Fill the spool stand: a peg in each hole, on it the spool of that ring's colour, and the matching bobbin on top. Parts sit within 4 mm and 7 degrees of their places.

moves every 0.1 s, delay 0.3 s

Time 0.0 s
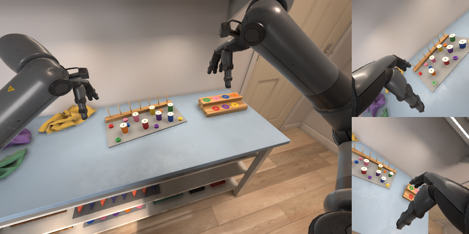C540 R539549366500600500478500597096t517487622i529606624m506607625r482607621e606556302 L423570353500600501522501403096t517513622i529394623m506393625r482393621e386571264 E488540

hold
B500500498
B500500492
B501500484
B502500474
R502500500 L502500501 B502500466
B502500459
B502500454
R501500499 B503500448
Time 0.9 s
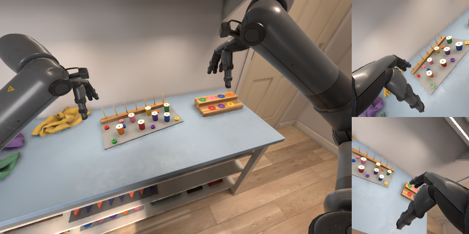C540 R539549366500600500478500597096t517487622i529606624m506607625r482607621e607556301 L423570353500600501522501403096t517513622i529394623m506393625r482393621e387571266 E488540

B503500442
R501500500 L501500500 B504500436
B504500431
B504500426
L501499500 B504500422
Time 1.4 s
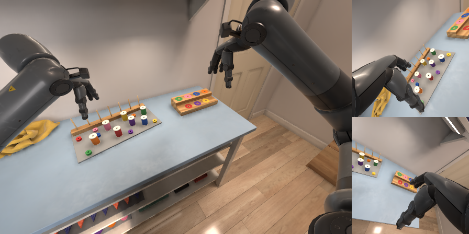C540 R539549366500600500478500597096t517487622i529606624m506607625r482607621e608556300 L423570353500600501522501403096t517513622i529394623m506393625r482393621e387571267 E488540

B504500419
B504500417
R501500500 B505500416
B505500416
L500500500 B505500416
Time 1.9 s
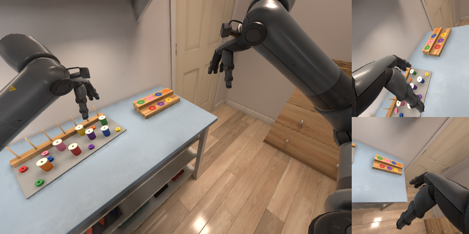C540 R539549366500600500478500597096t517487622i529606623m506607625r482607621e609556299 L424570353500600500522500403096t517513622i529394623m506393625r482393621e388570268 E488540

B504500417
B504500419
B504500422
B505500425
B504500430
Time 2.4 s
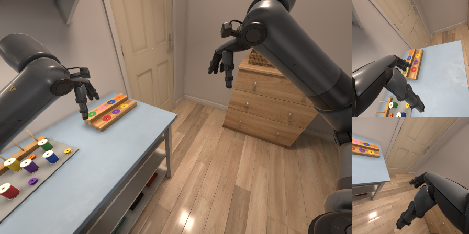C540 R539549366500600500478500597096t517487622i529606623m506607625r482607621e608556299 L424570353500600500522500403096t517513622i529394623m506393625r482393621e388570268 E488540

B504500434
R499499499 B503500439
B503500446
L499500499 B503500453
R499500500 B503500460
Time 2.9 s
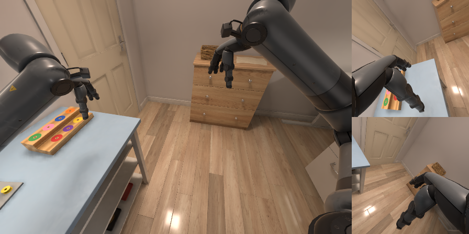C540 R539549366500600500478500597096t517487622i529606623m506607625r482607621e608556300 L424570353500600500522500403096t517513622i529394623m506393625r482393621e387570267 E488540

B502500467
R499500500 L499500499 B501500475
R499499499 B501500483
R498499499 L498499498 B501500491
B502500498
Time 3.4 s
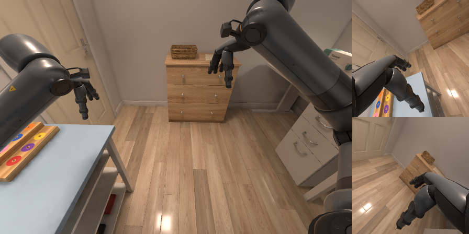C540 R539549366500600500478500597096t517487622i529606623m506607625r482607621e607556301 L423570353500600500522500403096t517513622i529394623m506393625r482393621e386571265 E488540

B509500500
L500501501 B519500501
B530500500
B539500499
B547500498
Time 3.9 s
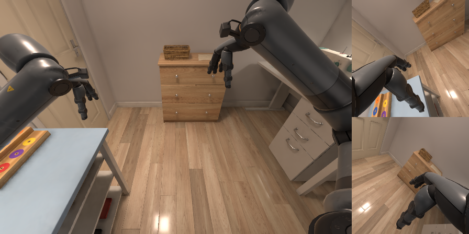C540 R539548366500600501478499597096t517487622i529606624m506607625r482607621e605556305 L423569353500600501522501403096t517513622i529394623m506393625r482393621e385571266 E488540

B555500497
B561500498
B564499498
B566499498
B567500499
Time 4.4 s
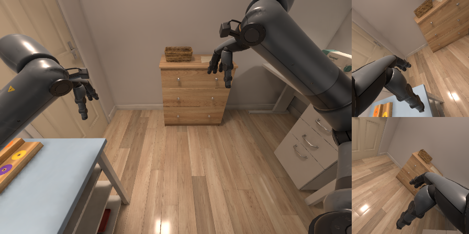C540 R539548366500600501478499597096t517487622i529606624m506607625r482607621e605556306 L423570353500600501522501403096t517513622i529394623m506393625r482393621e385571268 E488540

B566500502
B563500501
B558500499
B552500499
B544500499
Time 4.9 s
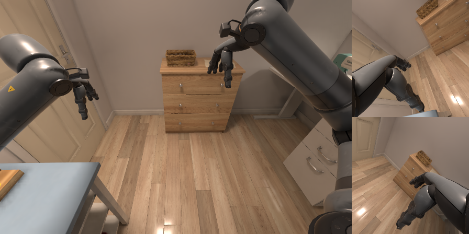C540 R539549366500600500478500597096t517487622i529606624m506607625r482607621e605556305 L423570353500600500522500403096t517513622i529394623m506393625r482393621e385571267 E488540

B535500500
B525500500
B515500500
B505500501
B500500507
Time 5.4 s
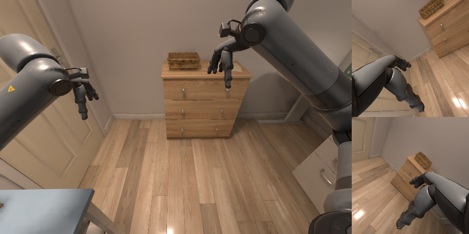C540 R539549366500600500478500597096t517487622i529606623m506607625r482607621e606555303 L423570353500600500522500403096t517513622i529394623m506393625r482393621e386570264 E488540

B499500517
B500500529
R497501502 L497501501 B500500539
L497501500 B500500547
B500500554
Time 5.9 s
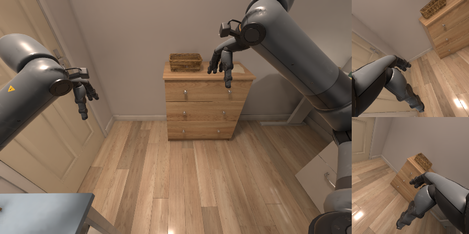C540 R538549366500600500478499597096t517487622i529606623m506607625r482607621e604556304 L423569353500600501522501403096t517513622i529394623m506393625r482393621e385571263 E488540

B500500561
B500500567
R499500500 L499500500 B500500573
B500500577
B500500579
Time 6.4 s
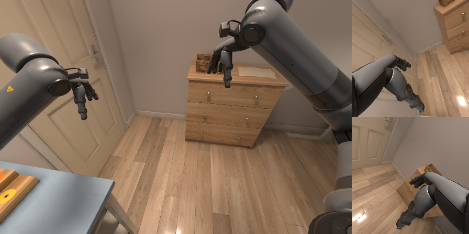C540 R538549366500600500478500597096t517487622i529606623m506607625r482607621e603556305 L423570352500600501522501403096t517513622i529394623m506393625r482393621e384571260 E488540

B500500581
R500499499 B500500581
L500500499 B500500579
B500500577
B500500573
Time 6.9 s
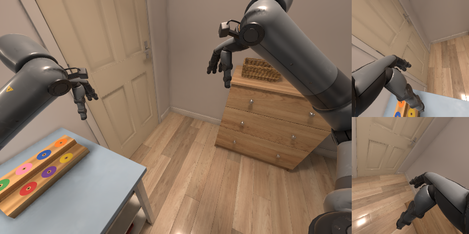C540 R538549366500600500478500597096t517487622i529606623m506607625r482607621e603556306 L423570352500600501522500403096t517513622i529394623m506393625r482393621e384571260 E488540

B500500568
B500500561
L501499500 B500500553
B500500544
R502500500 B500500535
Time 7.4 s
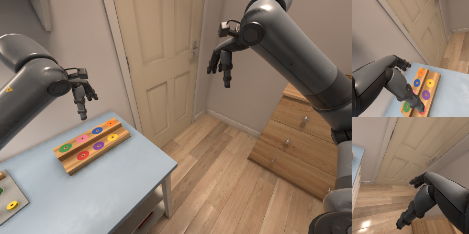C540 R538549366500600500478500597096t517487622i529606623m506607625r482607621e604555305 L423570352500600501522501403096t517513622i529394623m506393625r482393621e385571261 E488540

L502500500 B500500526
B500500516
R502500499 L502500501 B500500507
hold
hold
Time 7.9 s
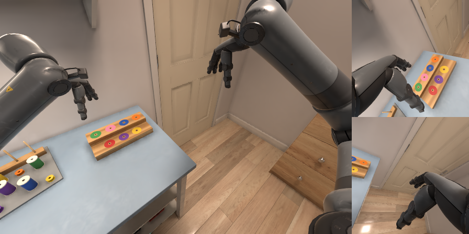C540 R538549366500600500478500597096t517487622i529606623m506607625r482607621e605556303 L423570352500600501522501403096t517513622i529394623m506393625r482393621e386571263 E488540

hold
hold
E502500
E517500
E545500
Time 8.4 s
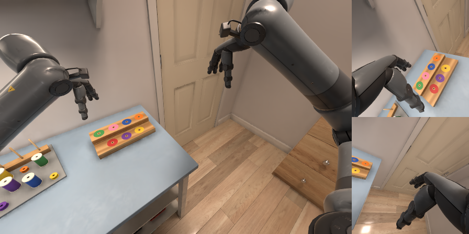C540 R539549366500600500478500597096t517487622i529606623m506607625r482607621e606556302 L423570353500600501522501403096t517513622i529394623m506393625r482393621e386571264 E488540

E580500
E610501
E629501
E633501
E623501
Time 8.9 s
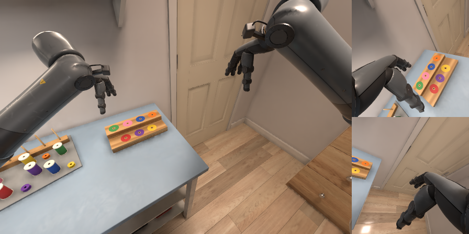C540 R567549355500600500499500600096t517487622i529606623m506607625r482607621e619556279 L451570367500600501501501400096t517513622i529394623m506393625r482393621e396571288 E500540

E598501
E563500
hold
hold
hold
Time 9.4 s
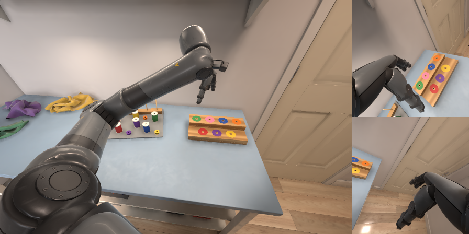C540 R628549291500600500559500581096t517487622i529606623m506607625r482607621e624555199 L543570370500600500441501419096t517513622i529394623m506393625r482393621e451570340 E537540

hold
hold
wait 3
Lr501516502
Lr504543493
Lr505561466
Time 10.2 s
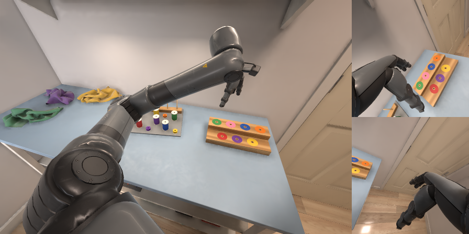C540 R632549282500600500565500576096t517487622i529606623m506607625r482607621e622555190 L553570367500600500435501424096t517513622i529394623m506393625r482393621e459571344 E541540

Lr503547449
hold
hold
Lr500501493
Rt500501501i500499501m500498500r500498500 Lt500499501i500501501m500502500r500500495
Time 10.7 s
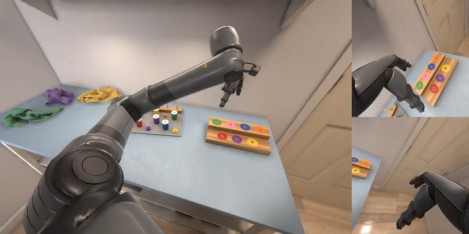C540 R632549282500600500565500576096t517487622i529606623m506607625r482607621e622555191 L553570367500600500435501424096t517513622i529394623m506393625r487460575e459571344 E541540

R500501506501498500500t500507502i499493501m500493500r501493500 L496501504t500493502i499507501m500507500
R500503514503496500500t500511501i499489501m500488500r501488500 L491504510500501500500t500489502i499511501m500512500
R500506527506492500500t500514501i499486500m500488500r501489500 L484507520500503500500i499514500m500512500
R499509539509489500500t500513500i499488500m500488500r501489500 L477510529500504500500t500489500i499512500m500512500
R500512548511487500500t500512500i499488500m500488500r501488500 L471513535500504500500t500490500i499512500m500512500
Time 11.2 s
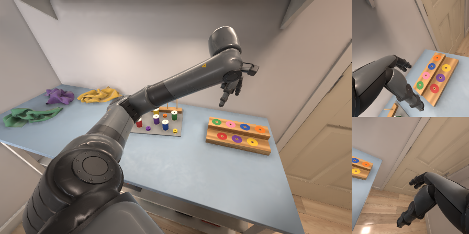C540 R632549285500600502563498578089t517494623i528598625m506600625r483599621e622556192 L551570369500600500435500424089t517507624i528402625m506400625r487460567e457571343 E541540

R500515552512486500500t500513500i499487500m500488500r501488500 L469514538500505500500t500490499i499513500m500512500
R500517552512485501500t500513500i499488500m500488500r501488500 L468514539500505500500t500489500i499512500m500512500
R501519551512485501500t500511500i499488500m500488500r501488500 L467514539500505500500t500489500i499512500m500512500
R502521550513486500500t500509500i499489500m500488500r501488500 L468514539500505500500t500489500i499512500m500512500
R501524550513486500500t500509500i500495500m500490500r501493500 L468514539500505500500t500490500i500505500m500512500
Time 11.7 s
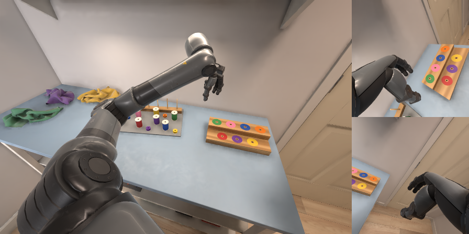C540 R632556311496598521542483589048t517514624i526578625m506581625r484581621e622565204 L536577387500600500428500430053t517491624i526422625m506419625r487460567e444573340 E541540

R501527548512486500500t500504500i500496500m500495500r500494500 L468514539500506500500t500490500i499505500m500505500
R501530546512486500500t500503500m500497500 L468515539500506500500t500496500i500501500
R501532539512487500500 L468516538500507500500t500491498i499508499m500506498r500500498
R501534533511488501500t500508498i500495499m500496499 L469518537500507501500t500497500i500502500m500502500r500499500
R501537527508492501500t500501500i500499500m500499500 L473519533t500495499i500502499m500502499
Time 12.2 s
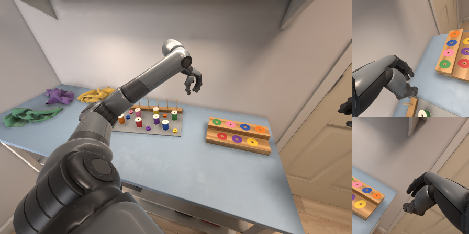C540 R632569338487591539517463591026t517525624i525567625m506568625r486568621e617575219 L518585409501600500421500438027t517476624i525433625m506433625r487460567e439573338 E541540

R501540522t500501500 L477520528501502500500t501485496i500506498m500506498r500500498
R500535513 L485518518t500501500i500499500m500499500r500501500
R500525505500500499500t500499500i500501500 L493514508t500496499i500501500m500502500r500500499
R500513500 L498509501t499507503i500495502m500496502r500500501
L500504499t499504502i500497501
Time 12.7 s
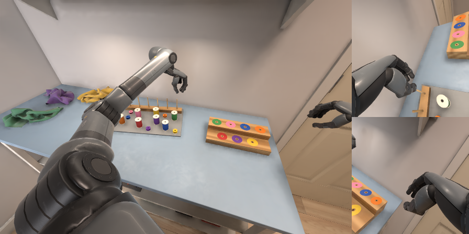C540 R632588352481586547507454588021t517528623i525566625m506566625r486567621e611582227 L504596425500600500417500444009t518464621i525440623m506439623r487460565e441573338 E541540

Lr500500501
Lt500502500
hold
L500500499
L500500499
hold
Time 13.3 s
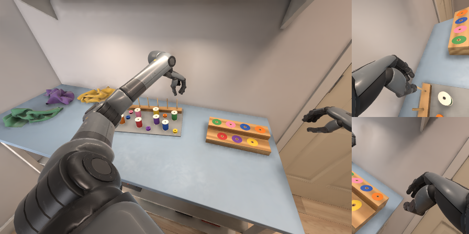C540 R632591352481586547506453588022t517527623i525566625m506566625r486567621e611584227 L504598425500600500417500444020t516471624i525435625m506435625r487460567e441574338 E541540

hold
L499505501
L497510501
L496514501
L496515501
L498518501
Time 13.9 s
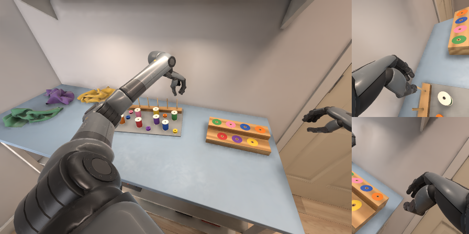C540 R632591352481586547506453588022t517527623i525566625m506566625r486567621e611584227 L503600425500600500417500444020t517472624i525435625m506435625r487460567e441575338 E541540

L499520500
L500518500
L500513500
L500507499
hold
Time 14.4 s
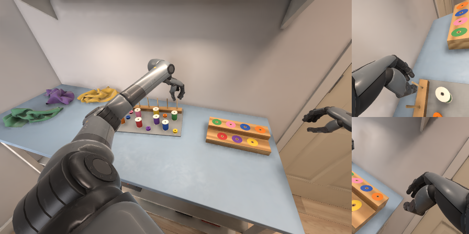C540 R632591352481586547506453588022t517527623i525566625m506566625r486567621e611584227 L502609426500600500417500444020t517472624i525435625m506435625r487460567e440578336 E541540

L500500500
Lt500497500i500503500m500503500
Lt500495500i499505500m500505500
Lt500495500i499505500m500505500
Lt500495500i499506500m500506500
Lt500495500i499506500m500506500
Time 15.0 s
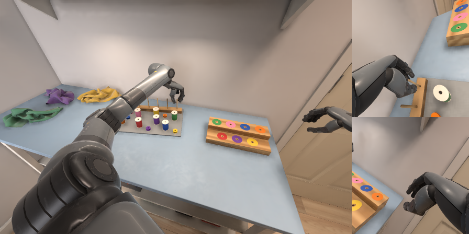C540 R632591352481586547506453588022t517527623i525566625m506566625r486567621e611584227 L502612426500600500417500444018t517470624i525436625m506437625r487460567e440579336 E541540

Lt500495500i499506500m500506500
Lt500495500i499506500m500506500
Lt500495500
L500498500t500499499m500501499
L500492500t500499499i500502499m500501499r500500499
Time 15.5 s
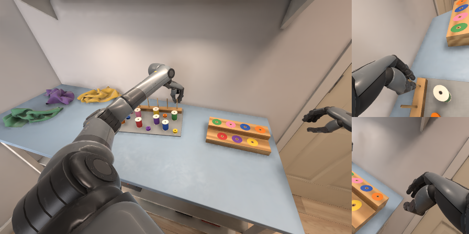C540 R632591352481586547506453588022t517527623i525566625m506566625r486567621e611584227 L502612426500600500417500444000t517462624i524446625m506447625r487460567e440579336 E541540

L500484500r500500498
L500473499t501497500i500503499m500502500
L500467499
L500470500
L499479500
